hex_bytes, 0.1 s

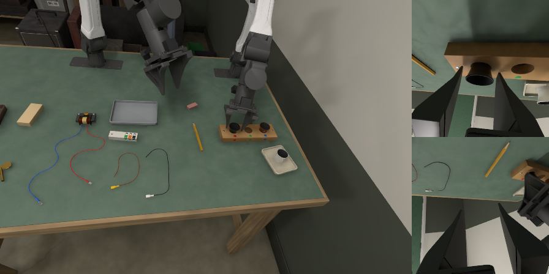R -44 407 527, 46 75 -47, 71 0 71, 50. L 181 529 519, -7 86 -50, 99 1 -13, 50. Camera 1427, 12 75 65, 99 -15 0

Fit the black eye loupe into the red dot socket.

8008008008008008005457CB8007B880080080056C
